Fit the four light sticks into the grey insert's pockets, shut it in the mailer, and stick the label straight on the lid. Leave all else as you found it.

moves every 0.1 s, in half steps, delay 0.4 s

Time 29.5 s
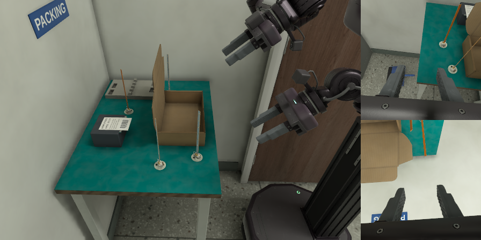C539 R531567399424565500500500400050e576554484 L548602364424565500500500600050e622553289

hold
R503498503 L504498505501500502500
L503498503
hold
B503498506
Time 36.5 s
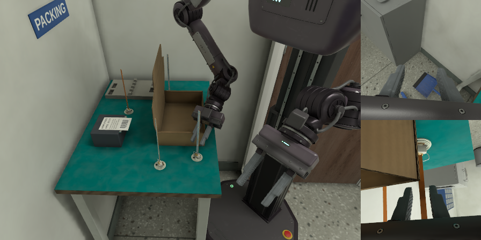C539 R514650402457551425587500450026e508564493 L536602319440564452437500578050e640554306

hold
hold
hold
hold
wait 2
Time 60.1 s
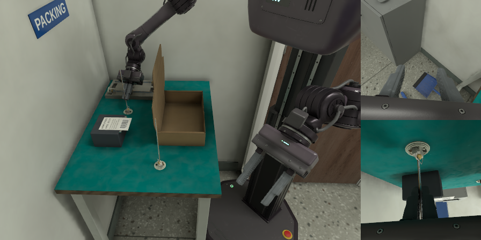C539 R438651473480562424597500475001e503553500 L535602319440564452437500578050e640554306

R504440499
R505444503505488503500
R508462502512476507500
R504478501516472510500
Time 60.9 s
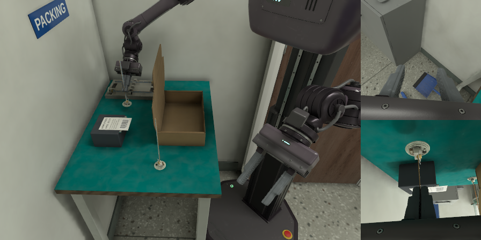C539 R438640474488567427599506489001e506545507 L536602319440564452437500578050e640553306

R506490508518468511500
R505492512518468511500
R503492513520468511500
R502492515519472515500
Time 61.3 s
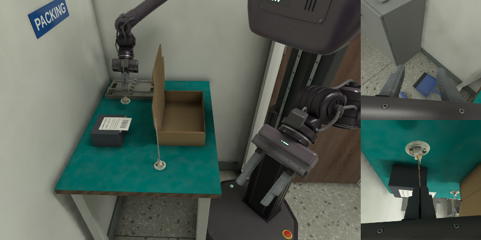C539 R439639475499576435598514515001e500538507 L535602319440564452437500578050e640553306

R502494517518476517500
R502496517516480519500
R498494514513484522500e516478519
R498494514512486524500e531494523
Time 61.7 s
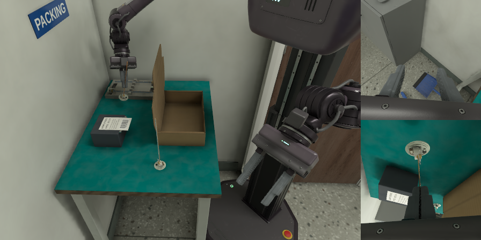C539 R439637478505586449588520543001e496531507 L535602319440564452437500578050e640553306

R497494520514486526500e541508525
R493492525515486529500e547518525
R491492527517484529500e552526522
R491492527516482531500e555530519
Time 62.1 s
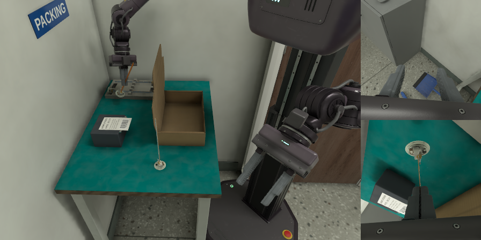C539 R438637481498590457579527554001e500527511 L535602319440564452437500578050e640554306

R492494529516482531500e556534515
R492494529517484529500e555536511
R492496529517484529500e556538507
R492498531516482531500e553538502
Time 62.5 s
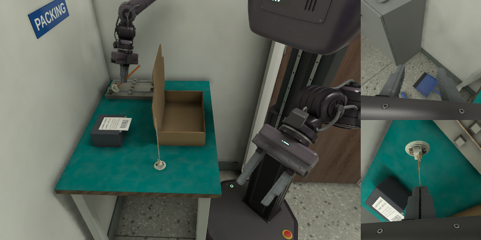C539 R436636487482593468564536568001e512532516 L535602319440564452437500578050e640553306

R491500533517482529500e553538496
R493502535517482527500e546540492
R494510546523482521500e526524495
R495516559529482514500e509506498
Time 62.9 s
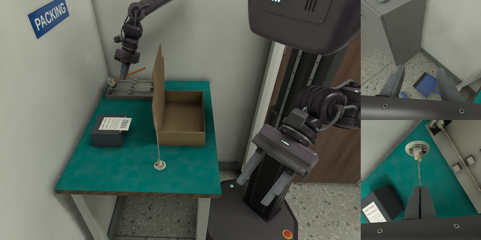C539 R433635494465590476546539580001e525539518 L535602319440564452437500578050e640554306

R495520565532480511500e503508497
R496522567532480511500e503508497
R497524564530482512500
R499526558530482512500
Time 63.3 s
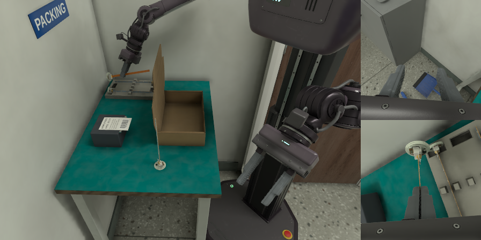C539 R431638505454587486528529591001e531544516 L536602319440564452437500578050e640553306

R498528553527484509500
R498532545519488507500
R500536525
R500532508
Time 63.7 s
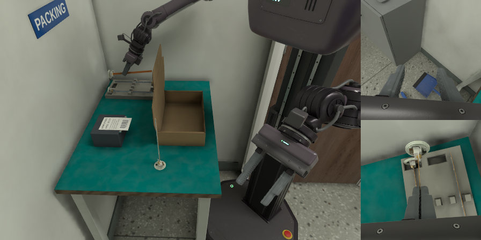C539 R430644519448585499512508599001e531545516 L535602319440564452437500578050e640553306

R502516501
hold
hold
hold
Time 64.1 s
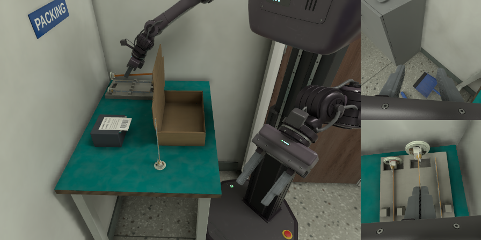C539 R429652525445583503506500600001e528548514 L535602319440564452437500578050e640553306

R504510501501500498500
R504524499
R501526498
R501524498
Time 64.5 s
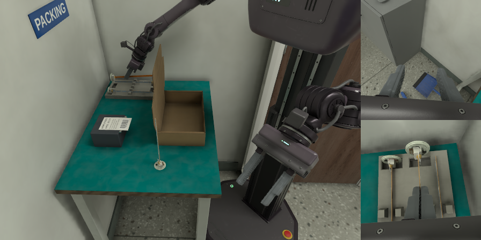C539 R429652525445583503506500600001e528549514 L536602319440564452437500578050e640553306

R496520499
R494516500
R496512501
R500510500
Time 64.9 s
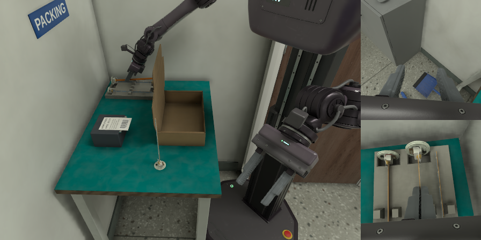C539 R429658525446584503506500600001e525552511 L535602319440564452437500578050e640553306

R502508501
R502504501500502500513
R502502499
hold
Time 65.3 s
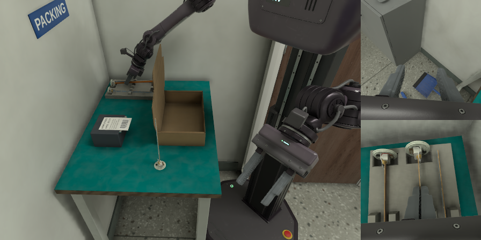C539 R428662525446584503506500600001e522555508 L535602319440564452437500578050e640553306

R504498501
hold
hold
hold
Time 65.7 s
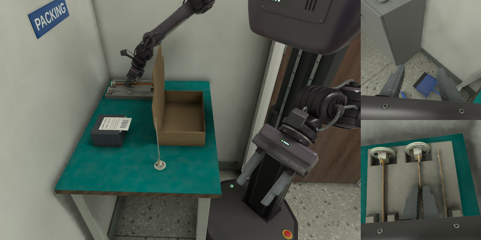C539 R428663525446584504507500600013e522555508 L535602319440564452437500578050e640553306

hold
R516472500
R537448502499500502503e554464539
R561454504502498509500e579468536
R582472510502500517508
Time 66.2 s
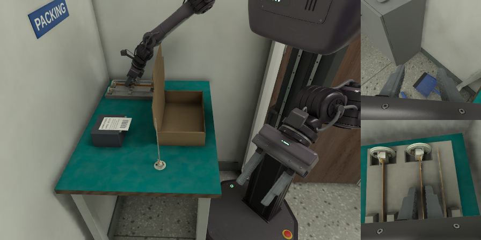C539 R428663525446584504507500600013e522555508 L535602319440564452437500578050e640553306

R592482512501502527500
R594488513503502536512
R598492514504502538500
R603492509504500538505
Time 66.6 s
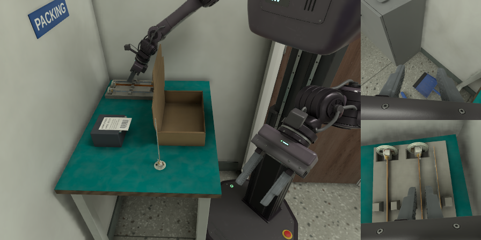C539 R438655526443582504507499600013e538548515 L535602319440564452437500578050e640553306

R603488492502500538500
R598484473502500538503
R584476448504498538500e580524441
R569472429505492536500e566524441
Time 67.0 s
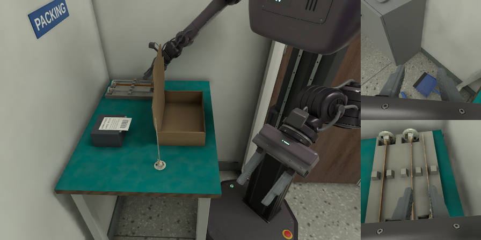C539 R458652529424565507508499600030e561549511 L536602319440564452437500578050e640554306

R549468416507484535500
R537466407508480533500
R527466398506478531500
R521464390507478529500
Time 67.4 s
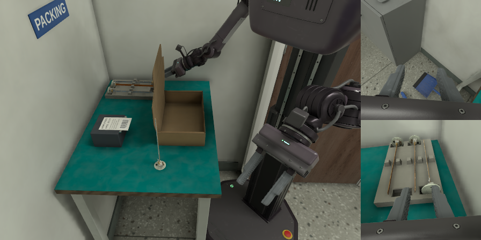C539 R478648522409541507507499600033e578553500 L536602319440564452437500578050e640554306

R515462388507478527500
R511462389506480524500
R507462388506480524500
R507464388505480526500
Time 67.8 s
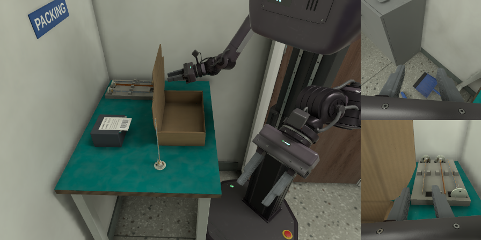C539 R486640501402519494493494600033e584555494 L536602319440564452437500578050e640554306

R507468388507478529500
R509470389507478527500
R508474392506478522500
R506480392504476518500
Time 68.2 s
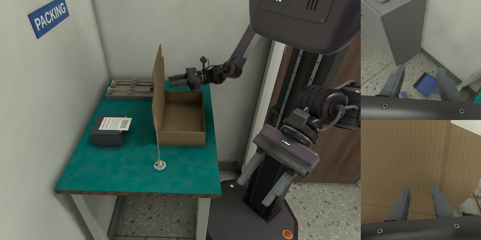C539 R488632476402501480480486597033e585557491 L536602319440564452437500578050e640554306

R507490390498476501500e448514532
R507498388495474486500e433506548
R508508394494472478500e437502541
R508518401492472475500e446506525
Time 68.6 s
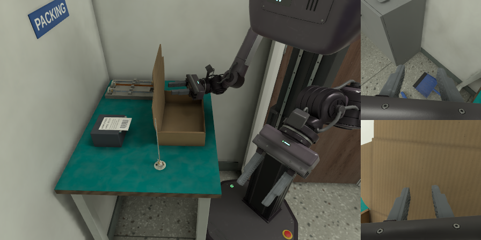C539 R490626451408484464468476592033e580562490 L536602319440564452437500578050e640554306

R508522409494472476500
R507522419494472476500
R503522426495474480500
R497520433496480484500
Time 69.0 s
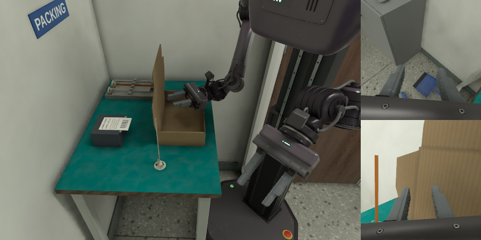C539 R491627424417493445446486583033e567564498 L536602319440564452437500578050e640554306

R488512445496490491500
R483506462499496496500
R489502480
hold
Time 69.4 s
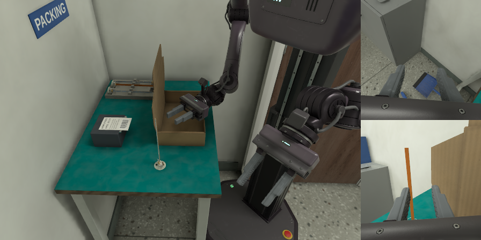C539 R492631409427502431431497573033e557567498 L536602319440564452437500578050e640554306

hold
hold
hold
hold
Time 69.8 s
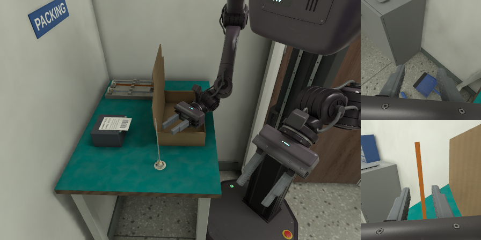C539 R489633401430504429429500571033e555569496 L536602319440564452437500578050e640554306

R498500501
R497500503
hold
R501500502
